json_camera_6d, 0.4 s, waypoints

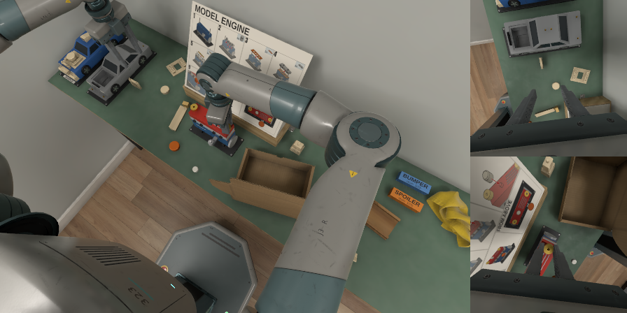R -26 -99 794, 7 35 94, -26 91 -32, 23. L -369 -354 860, 7 35 94, 56 -79 25, 64. Base. Camera 1698, -7 -35 -94
{"right": {"position": [-0.026, -0.099, 0.794], "rotation": [0.962, 0.226, -0.155, -0.265, 0.911, -0.317], "gripper": 0.023}, "left": {"position": [-0.369, -0.354, 0.860], "rotation": [-0.822, -0.510, 0.252, 0.564, -0.787, 0.249], "gripper": 0.064}, "base": [0.000, 0.000, 0.000]}

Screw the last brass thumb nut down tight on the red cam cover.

{"right": {"position": [-0.026, -0.100, 0.795], "rotation": [0.957, 0.240, -0.160, -0.280, 0.907, -0.315], "gripper": 0.038}, "left": {"position": [-0.369, -0.354, 0.859], "rotation": [-0.823, -0.511, 0.250, 0.564, -0.787, 0.249], "gripper": 0.064}, "base": [0.000, 0.000, 0.000]}
